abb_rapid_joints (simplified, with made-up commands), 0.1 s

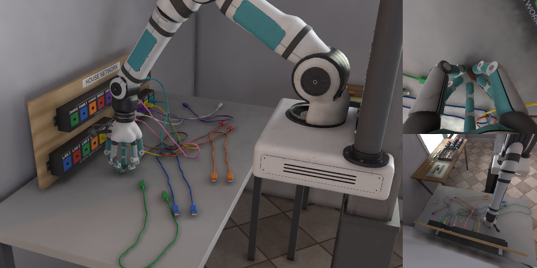R joints 6 51 95 9 34 85, 618 -38 24, 1 9 -100, -15 -98 -9, 29, tips 0 -23 146, 21 -7 147, 14 18 146, -13 18 146, -21 -7 147. Torso joints 731. Base. Camera -2 1071 707, 29 -86 -41, -94 -33 3
MoveAbsJ [6.3,51.0,95.2,9.3,33.9,84.5], v10, fine, tool0;
g_MoveTo 29.3;
Set_thumb [0.0,-22.7,146.4];
Set_index [21.4,-7.2,146.6];
Set_middle [13.5,18.0,146.3];
Set_ring [-13.3,18.5,146.3];
Set_little [-21.5,-6.9,146.6];
Set_torso [730.7];
Set_base [0.0,0.0,0.0];

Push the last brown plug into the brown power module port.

MoveAbsJ [5.5,51.9,94.9,6.8,32.8,87.5], v100, fine, tool0;
g_MoveTo 29.4;
Set_thumb [0.0,-22.7,146.1];
Set_index [22.3,-7.2,146.7];
Set_middle [13.2,18.1,146.0];
Set_ring [-13.0,18.1,146.0];
Set_little [-22.1,-6.9,146.7];
Set_base [0.2,0.0,0.0];
